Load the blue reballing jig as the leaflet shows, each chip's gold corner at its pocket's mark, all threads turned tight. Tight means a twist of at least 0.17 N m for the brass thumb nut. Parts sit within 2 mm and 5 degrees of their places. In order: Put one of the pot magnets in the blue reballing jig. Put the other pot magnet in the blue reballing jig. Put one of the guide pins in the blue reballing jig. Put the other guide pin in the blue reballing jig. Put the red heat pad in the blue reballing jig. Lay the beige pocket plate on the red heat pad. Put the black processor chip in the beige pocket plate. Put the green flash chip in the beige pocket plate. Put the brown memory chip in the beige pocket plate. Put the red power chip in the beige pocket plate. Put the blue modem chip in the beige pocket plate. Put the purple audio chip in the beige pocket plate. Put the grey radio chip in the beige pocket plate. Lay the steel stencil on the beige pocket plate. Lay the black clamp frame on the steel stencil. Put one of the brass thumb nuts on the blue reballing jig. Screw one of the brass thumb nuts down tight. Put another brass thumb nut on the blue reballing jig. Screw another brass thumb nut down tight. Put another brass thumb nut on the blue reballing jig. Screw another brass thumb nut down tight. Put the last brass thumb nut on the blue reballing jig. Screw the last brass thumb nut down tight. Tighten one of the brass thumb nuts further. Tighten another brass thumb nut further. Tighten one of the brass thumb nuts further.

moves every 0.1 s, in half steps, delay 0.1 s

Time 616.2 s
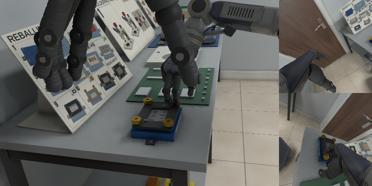C525 R516587428500600499429499430057t515514624i527589625m506583626r490541566l478539559e596551411 L491525312500600500596500472096t515512623i521394624m504394625r487393622l472396602e525495372

R480500536i496489500m500489498
R480496498i496485500m500501500
R484494452i498487500m501505501
R512496437i500498500
R544500450i501502500
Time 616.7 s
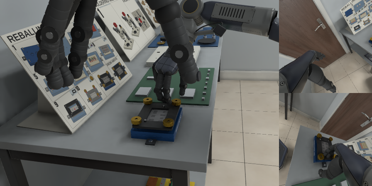C525 R513586424500600500428500431048t515514624i522575625m506578625r490541566l478539559e596551411 L491525313500600500596500472096t515512623i521394624m504394625r487393622l472396602e525495372

R553502487i501504500
R542502523
R511502535
R483502533
R471502536m497490499
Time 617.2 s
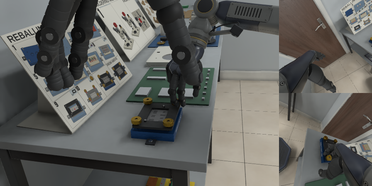C525 R519587425500600499429499430055t515514624i523579625m510590626r490541566l478539559e600550409 L492525312500600500596500472096t515512623i521394624m504394625r487393622l472396602e525495372

R473502538m496486499
R476500543m497484498
R479500537i497490500m499487498
R480496498i497485500m500499500
R483492454i499489500m501504501
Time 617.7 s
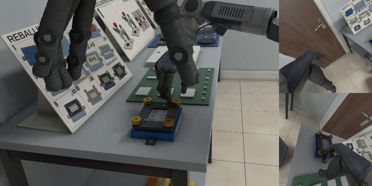C525 R512587431500600500428500431048t515514624i523579625m506574624r490541566l478539559e592551412 L491525313500600500596500472096t515512623i521394624m504394625r487393622l472396602e525495372

R497494448i500498500
R510496466i500501500m500503500
R512498484i501503500
Ri501503500m500501500
hold
